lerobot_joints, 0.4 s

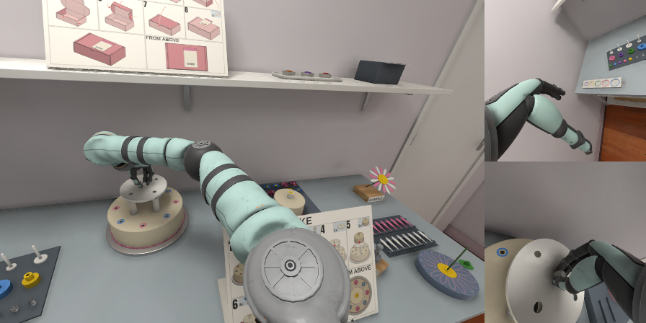R joints 80 59 -76 56 97 -115 142, 593 -485 188, -1 -2 -100, -1 -100 2, 9, tips 13 28 104, 19 49 105, 5 49 105. L joints 15 131 17 98 147 -85 48, 408 365 507, 0 0 -100, -100 0 0, 81, tips 13 10 103, 18 -89 104, 3 -90 105. Torso joints 281. Base. Head -66 27. Camera 77 -83 617, 32 -81 -48, -91 -41 8
{"right_j1.pos": 80.3, "right_j2.pos": 59.4, "right_j3.pos": -76.0, "right_j4.pos": 55.7, "right_j5.pos": 96.6, "right_j6.pos": -114.5, "right_j7.pos": 142.1, "right_grip.pos": 11, "right_thumb_x.pos": 13.3, "right_thumb_y.pos": 27.6, "right_thumb_z.pos": 104.2, "right_index_x.pos": 19.1, "right_index_y.pos": 48.8, "right_index_z.pos": 104.8, "right_middle_x.pos": 4.8, "right_middle_y.pos": 49.0, "right_middle_z.pos": 105.2, "left_j1.pos": 15.3, "left_j2.pos": 130.5, "left_j3.pos": 17.1, "left_j4.pos": 98.3, "left_j5.pos": 146.6, "left_j6.pos": -85.4, "left_j7.pos": 47.7, "left_grip.pos": 100, "left_thumb_x.pos": 12.7, "left_thumb_y.pos": 10.3, "left_thumb_z.pos": 103.3, "left_index_x.pos": 17.8, "left_index_y.pos": -89.1, "left_index_z.pos": 104.3, "left_middle_x.pos": 3.4, "left_middle_y.pos": -89.5, "left_middle_z.pos": 105.2, "t1.pos": 281.4, "forward.pos": 0.0, "left.pos": 0.0, "turn_left.pos": 0.0, "pan.pos": -65.9, "tilt.pos": 26.8}

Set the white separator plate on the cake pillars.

{"right_j1.pos": 79.1, "right_j2.pos": 58.7, "right_j3.pos": -76.1, "right_j4.pos": 55.3, "right_j5.pos": 95.1, "right_j6.pos": -112.7, "right_j7.pos": 141.5, "right_grip.pos": 0, "right_thumb_x.pos": 13.3, "right_thumb_y.pos": 38.0, "right_thumb_z.pos": 101.1, "right_index_x.pos": 18.7, "right_index_y.pos": 44.9, "right_index_z.pos": 103.8, "right_middle_x.pos": 4.9, "right_middle_y.pos": 42.1, "right_middle_z.pos": 102.4, "left_j1.pos": 15.3, "left_j2.pos": 130.6, "left_j3.pos": 17.1, "left_j4.pos": 98.4, "left_j5.pos": 146.6, "left_j6.pos": -85.4, "left_j7.pos": 47.7, "left_grip.pos": 100, "left_thumb_x.pos": 12.7, "left_thumb_y.pos": 10.3, "left_thumb_z.pos": 103.3, "left_index_x.pos": 17.8, "left_index_y.pos": -89.1, "left_index_z.pos": 104.3, "left_middle_x.pos": 3.4, "left_middle_y.pos": -89.5, "left_middle_z.pos": 105.2, "t1.pos": 281.4, "forward.pos": 0.0, "left.pos": 0.0, "turn_left.pos": 0.0, "pan.pos": -65.8, "tilt.pos": 26.8}
